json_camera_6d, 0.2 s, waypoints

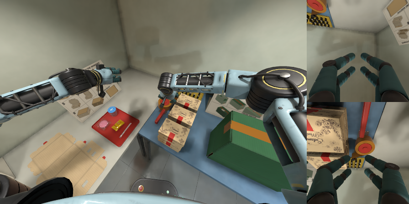R 95 -26 642, 18 25 95, -90 -34 26, 32, tips 18 -24 130, 19 24 130, -19 24 130, -19 -24 130. L -192 -147 523, 24 -38 89, -96 -20 18, 12, tips 19 14 131, 19 -14 131, -19 -14 131, -19 14 131. Base. Head 6 49. Camera 669, 0 -66 -75
{"right": {"position": [0.095, -0.026, 0.642], "rotation": [-0.389, 0.907, -0.161, -0.904, -0.342, 0.257], "gripper": 0.032, "thumb": [0.018, -0.024, 0.130], "index": [0.019, 0.024, 0.130], "middle": [-0.019, 0.024, 0.130], "ring": [-0.019, -0.024, 0.130]}, "left": {"position": [-0.192, -0.147, 0.523], "rotation": [-0.116, 0.902, 0.416, -0.963, -0.205, 0.176], "gripper": 0.012, "thumb": [0.019, 0.014, 0.131], "index": [0.019, -0.014, 0.131], "middle": [-0.019, -0.014, 0.131], "ring": [-0.019, 0.014, 0.131]}, "base": [0.000, 0.000, 0.000], "head": [0.098, 0.851]}

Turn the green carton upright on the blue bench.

{"right": {"position": [0.145, -0.052, 0.598], "rotation": [-0.265, 0.964, -0.022, -0.954, -0.258, 0.154], "gripper": 0.012, "thumb": [0.018, -0.019, 0.129], "index": [0.019, 0.015, 0.128], "middle": [-0.019, 0.014, 0.128], "ring": [-0.019, -0.015, 0.128]}, "left": {"position": [-0.192, -0.147, 0.522], "rotation": [-0.121, 0.901, 0.417, -0.961, -0.212, 0.179], "gripper": 0.011, "thumb": [0.019, 0.014, 0.131], "index": [0.019, -0.013, 0.131], "middle": [-0.019, -0.014, 0.131], "ring": [-0.019, 0.014, 0.131]}, "base": [0.000, 0.000, 0.000], "head": [0.101, 0.851]}
